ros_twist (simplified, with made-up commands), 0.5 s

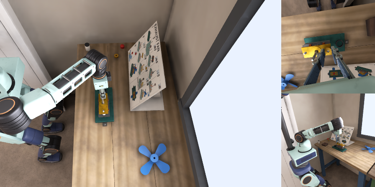R 504 -31 110, 0 0 -100, -14 99 0, 26. Base. Camera 568 -545 1058, 12 46 -88, 99 -11 8

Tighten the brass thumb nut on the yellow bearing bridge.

twist: {linear: {x: 0.000, y: -0.001, z: 0.000}, angular: {x: 0.00, y: 0.00, z: -2.01}}
gripper: {position: 0.024}
cmd_vel: {linear: {x: 0.000, y: 0.000}, angular: {z: 0.000}}
